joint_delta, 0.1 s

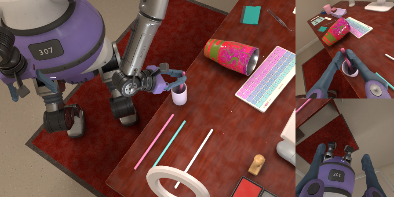R joints 113 9 -89 84 -68 96 -103, 445 14 301, 0 0 -100, 0 -100 0, 100. L joints -57 146 26 110 88 -99 -18, 397 450 139, -23 84 -50, 97 24 -3, 8. Torso joints 153. Camera 1028 349 1073, -53 -2 -85, 18 98 -13

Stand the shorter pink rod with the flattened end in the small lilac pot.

L489501499497496508506498
